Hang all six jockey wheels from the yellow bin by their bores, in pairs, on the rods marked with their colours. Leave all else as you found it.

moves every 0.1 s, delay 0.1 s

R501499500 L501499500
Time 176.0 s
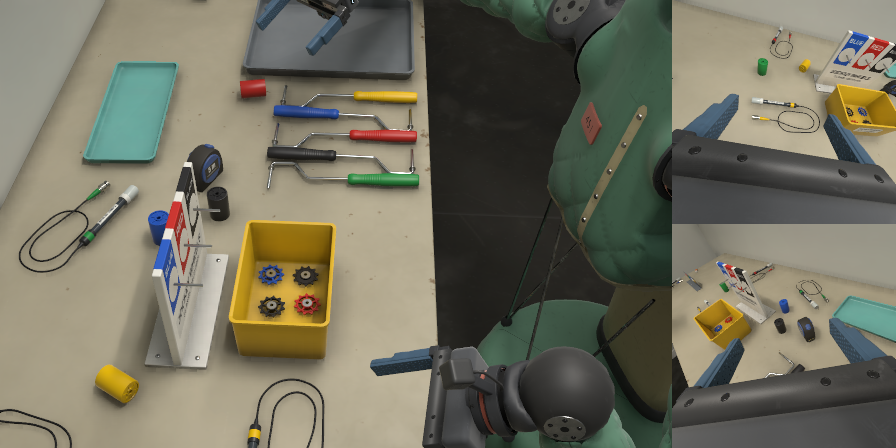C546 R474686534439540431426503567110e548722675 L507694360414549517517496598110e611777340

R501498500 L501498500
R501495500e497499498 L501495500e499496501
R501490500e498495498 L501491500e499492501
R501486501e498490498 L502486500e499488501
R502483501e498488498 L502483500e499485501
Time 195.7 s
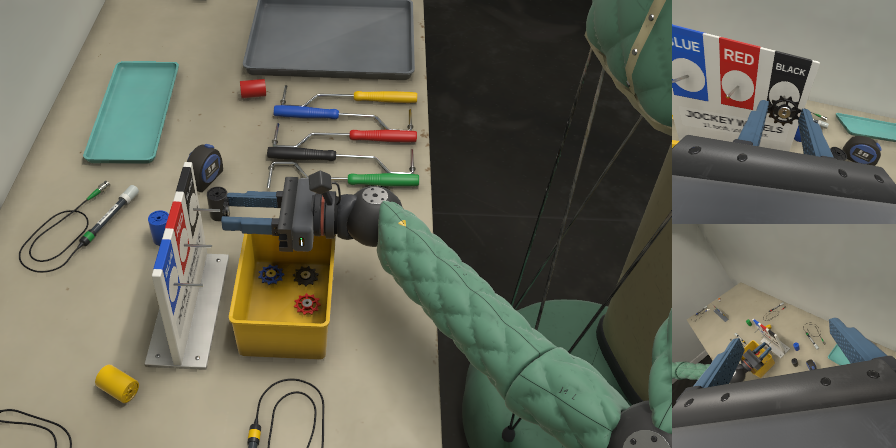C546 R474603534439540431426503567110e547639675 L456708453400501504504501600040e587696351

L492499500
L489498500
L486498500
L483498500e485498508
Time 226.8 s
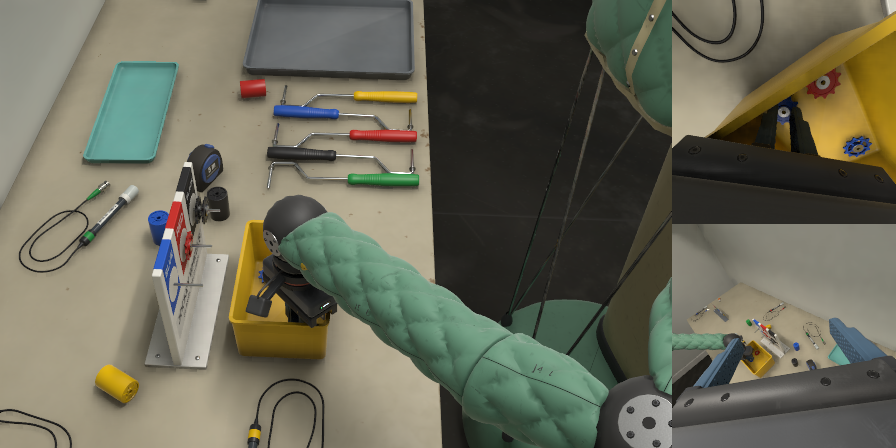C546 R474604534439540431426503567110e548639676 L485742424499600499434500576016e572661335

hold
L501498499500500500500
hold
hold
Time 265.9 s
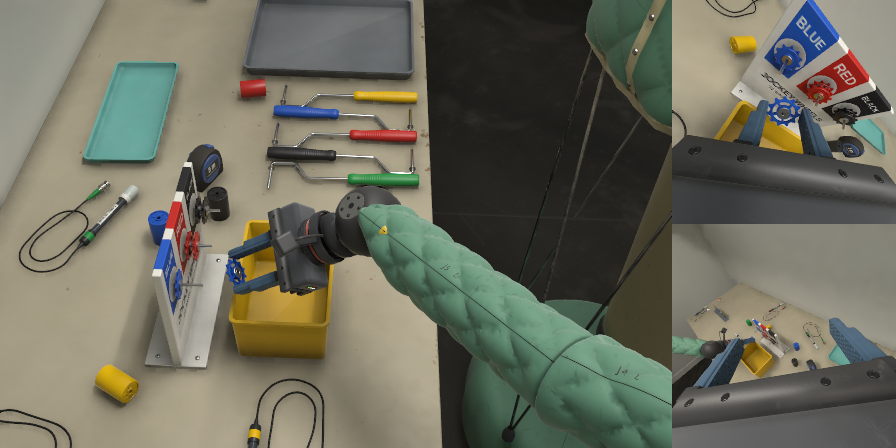C546 R474603534439540431426503567110e548639676 L463709423416553510486460591040e586647323

L497498492489507516500
L496497492489506516500
L496498492490505516500
L496498492490504517500
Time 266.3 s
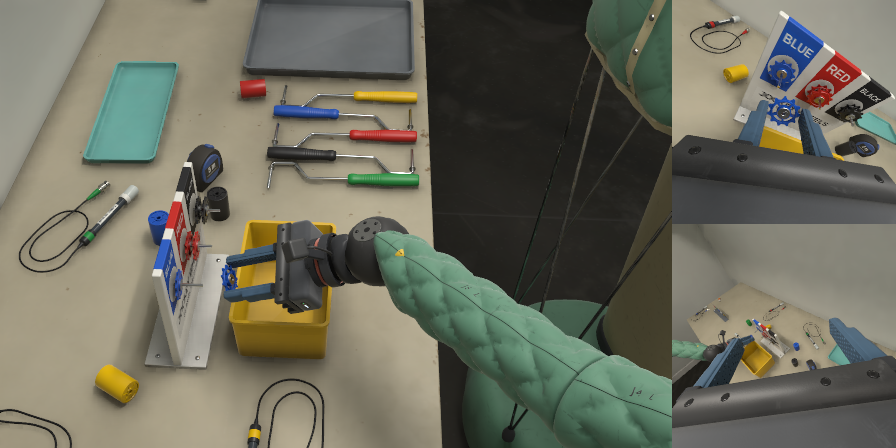C546 R474603534439540431426503567110e548639676 L461709420407535511502474597040e590651322

L497498494489502517500
L497497495489500517500
L497497496490498517500
L498497496490498518500
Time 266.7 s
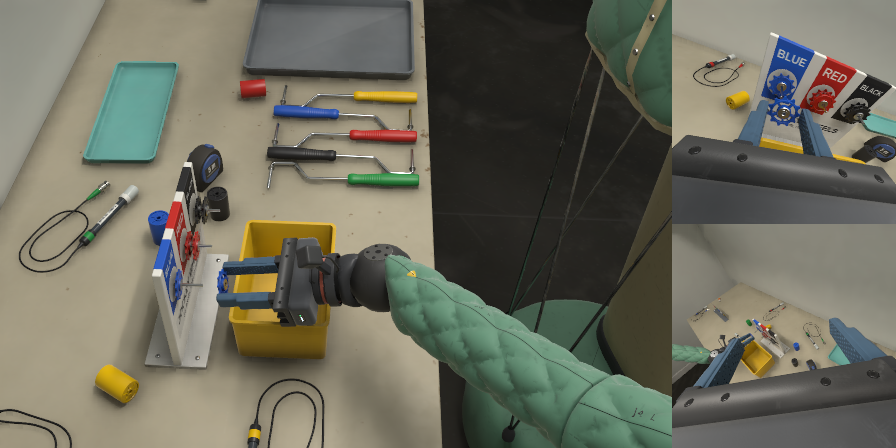C546 R474603534439540431426503567110e548639676 L459708418401514508507491599040e593659324

L497497497491498515500e495516509
L494498498494499509500
L493497499498499504500
hold
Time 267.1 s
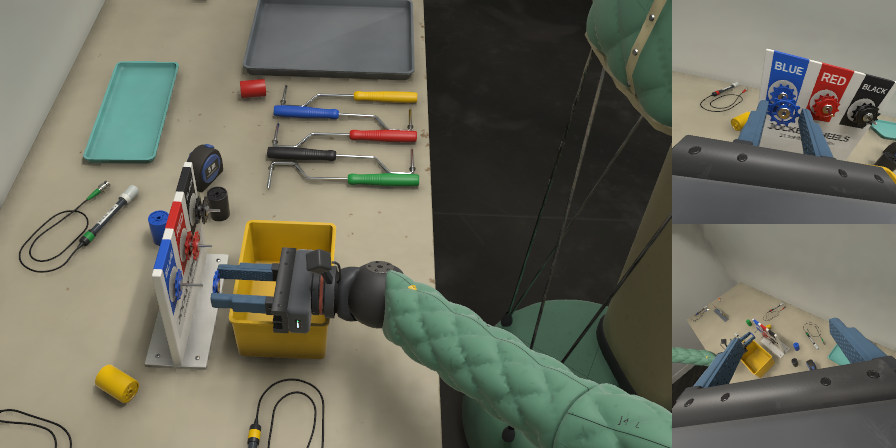C546 R474603534439540431426503567110e548639676 L457708417400500506506501600040e591663327

hold
hold
L498499500
L495499500
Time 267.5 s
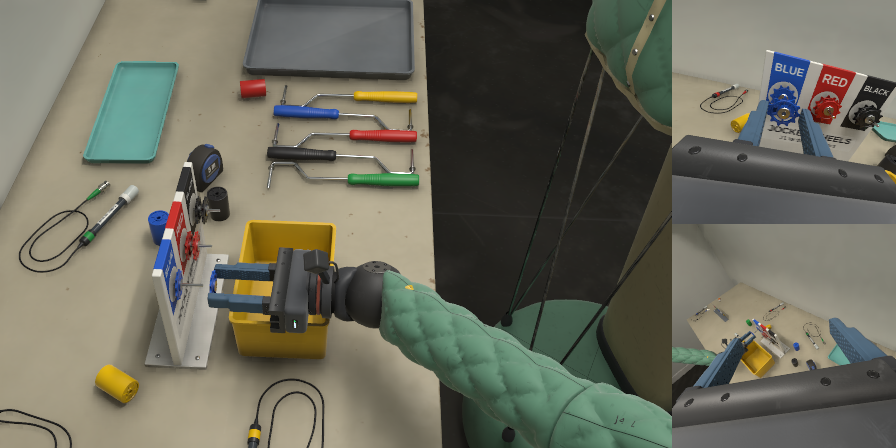C546 R474603534439540431426503567110e548639676 L456708417400500506506500600040e591664327

L494499500
L494499499
L492499499
L490498500
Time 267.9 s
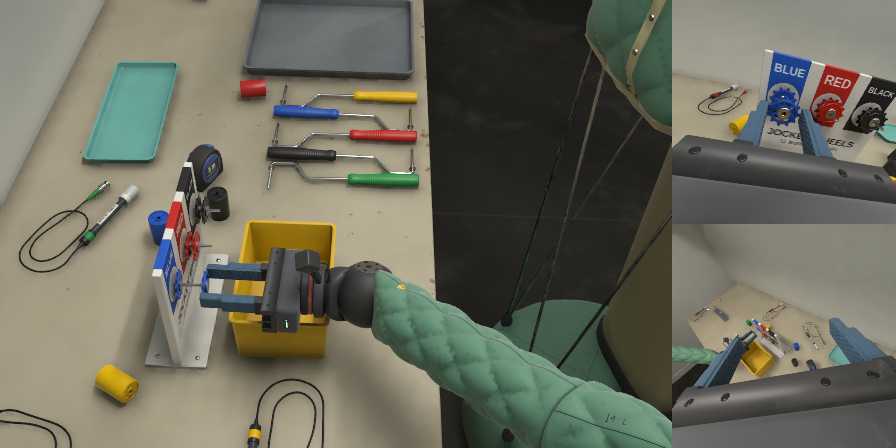C546 R474604534439540431426503567110e548639676 L453708417400500506506500600040e589664328

L487498500
L486498500
L491498500
hold
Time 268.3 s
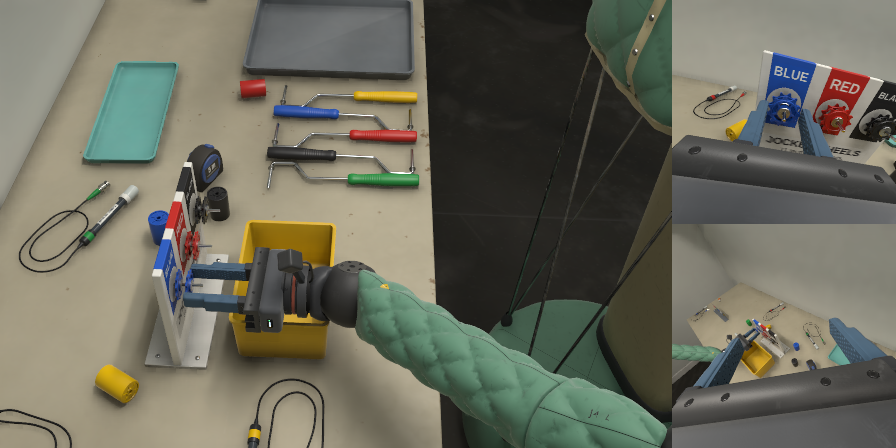C546 R474604534439540431426503567110e548639676 L447708418400500505505500600040e586665330

hold
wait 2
L501499499500500500510
L501499500500500501509
hold
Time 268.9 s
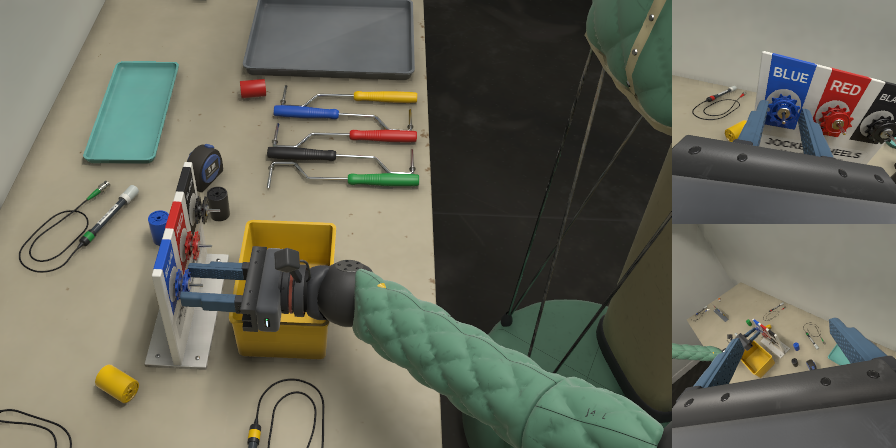C546 R474603534439540431426503567110e548639676 L447708418400500506506500600040e586665330

L501499499500500500500
L502498498
L507498499
L513499499
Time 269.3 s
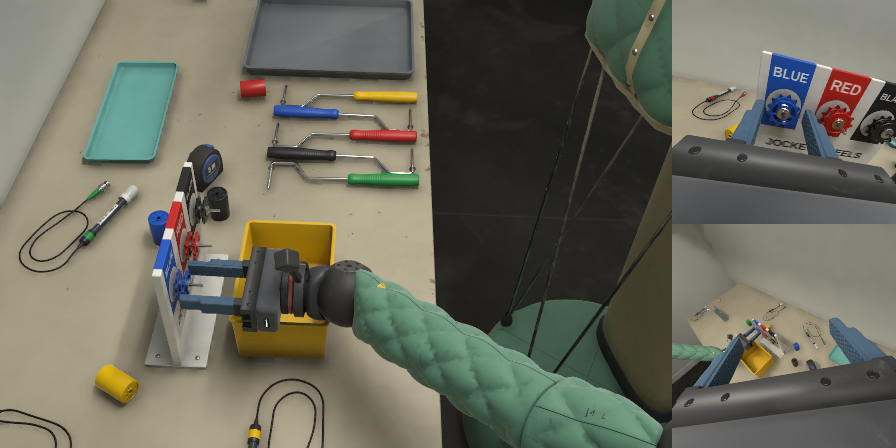C546 R474604534439540431426503567110e548639676 L448708418400500506506500600049e586665330

L522499498e508497495
L530498498500500500523
L538492498500500497500
L544487498500500493540
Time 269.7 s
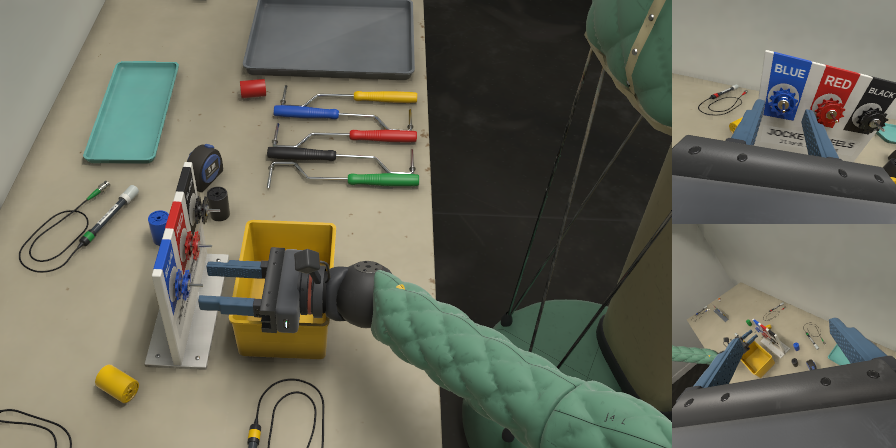C546 R474603534439540431426503567110e548639676 L457708417400500505505501600049e593662326

L546483497499500491540
L544483497499501491535e521475483
L535485498500501492500
L525489499500500494500
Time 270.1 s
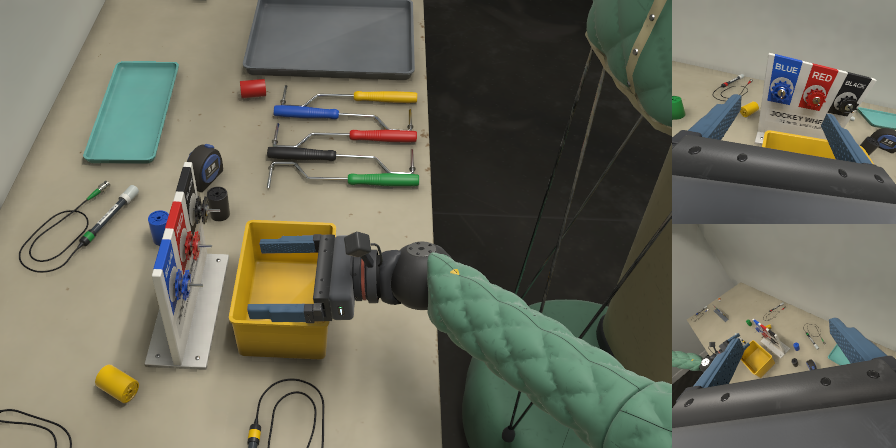C546 R474603534439540431426503567110e548639676 L475701417401513506506500600110e603653318

L514494500
R501499500 L505496499500500499500
hold
hold
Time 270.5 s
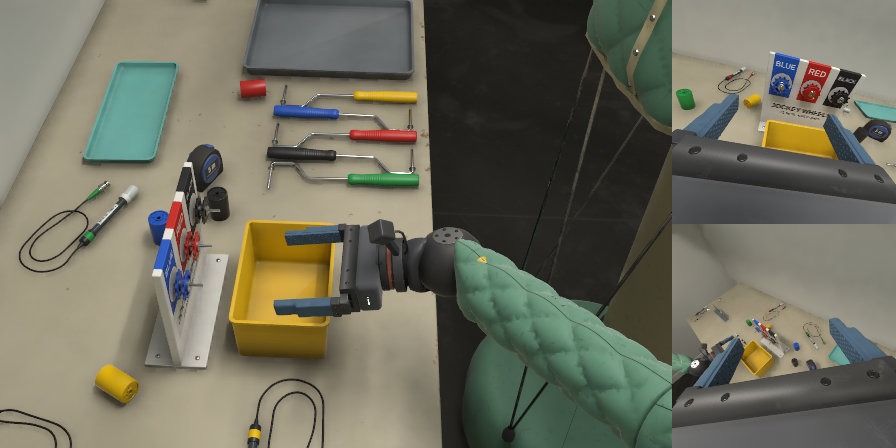C546 R474604534439540431426503567110e548639676 L480699416402517506506500600110e605651317

L502499500
hold
hold
hold
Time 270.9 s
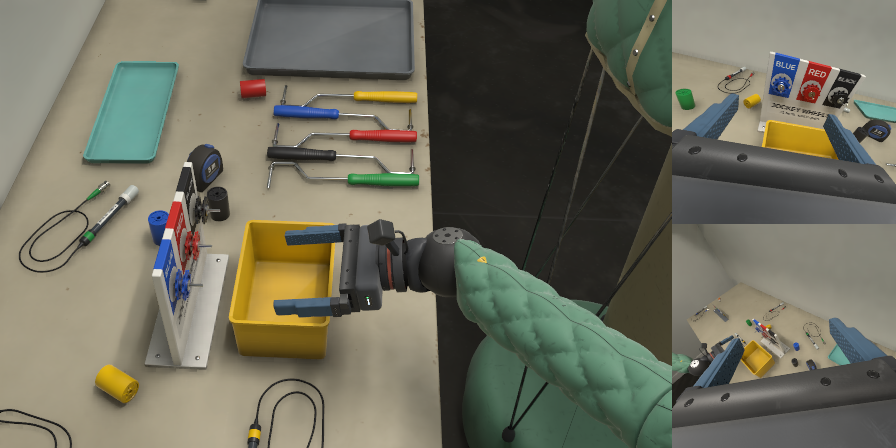C546 R474603534439540431426503567110e548639676 L480699416402517506506500600110e606651317

hold
hold
hold
hold
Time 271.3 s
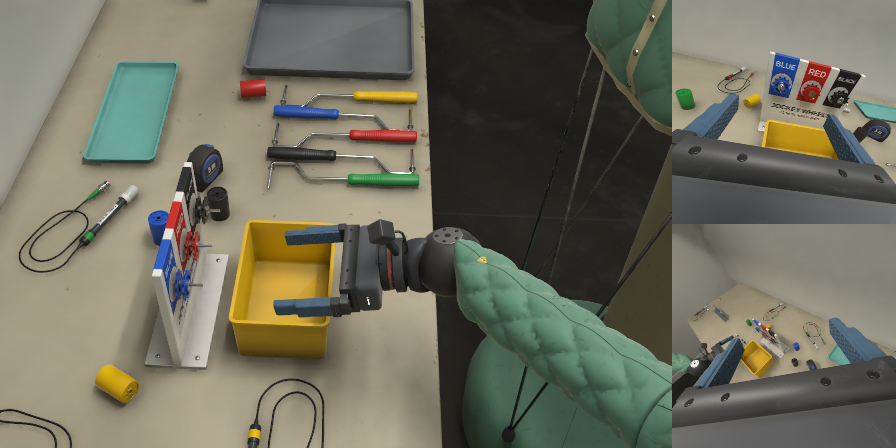C546 R474604534439540431426503567110e548639676 L480699416402517506506500600110e606651317

hold
hold
hold
hold
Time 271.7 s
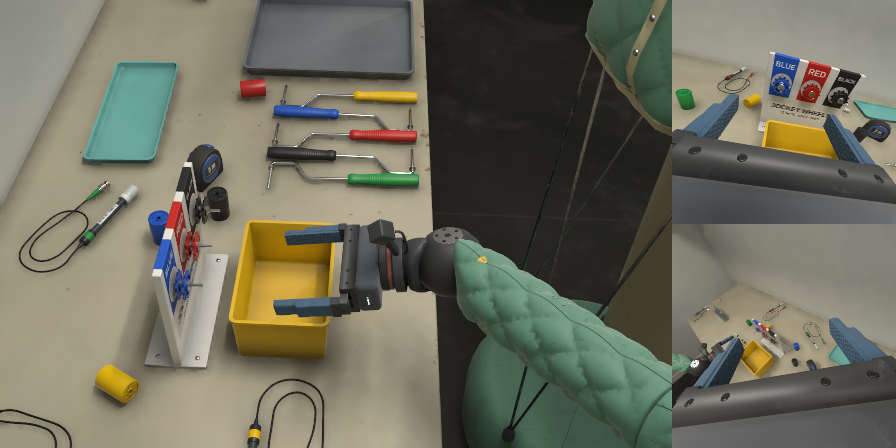C546 R474603534439540431426503567110e548639676 L480699416402517506506500600110e606651317

hold
hold
hold
hold
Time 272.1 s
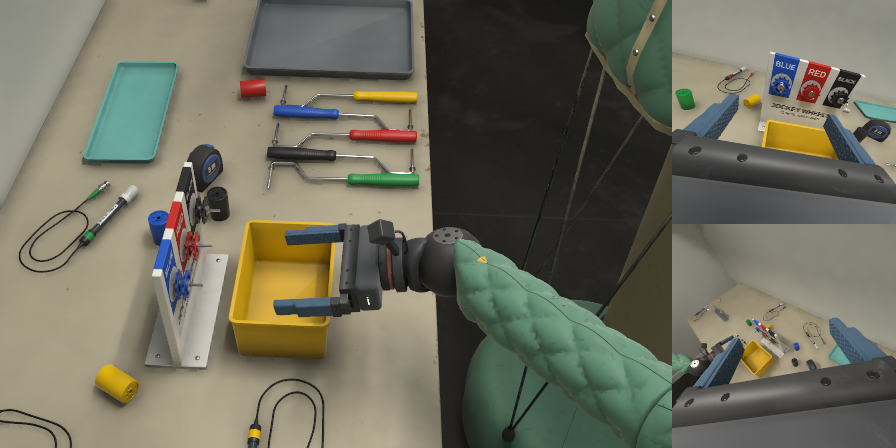C546 R474603534439540431426503567110e548639676 L480699416402517506506500600110e606651317

done
